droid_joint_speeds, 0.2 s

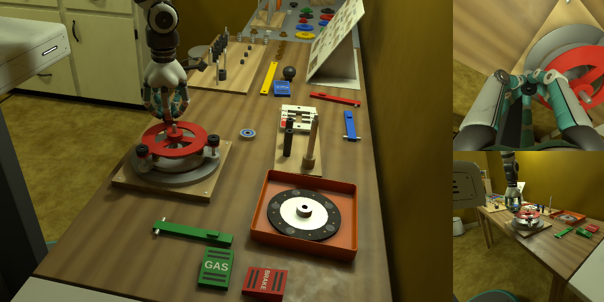R joints -34 30 125 0 24 140, 405 231 100, 0 0 -100, -28 -96 0, 23, tips 0 -18 145, 16 -11 145, 15 13 145, -14 14 145, -19 -3 145. Torso joints 754. Camera 787 -617 613, -21 80 -56, 96 27 2

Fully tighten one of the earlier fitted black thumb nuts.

[0.00, -0.01, 0.01, 0.00, 0.00, 0.74, 0.95, 0.000, 0.000, 0.000, 0.000, 0.000, 0.000, -0.011, 0.000, -0.004, 0.007, 0.007, 0.000, 0.001, -0.011, 0.000, 0.000]
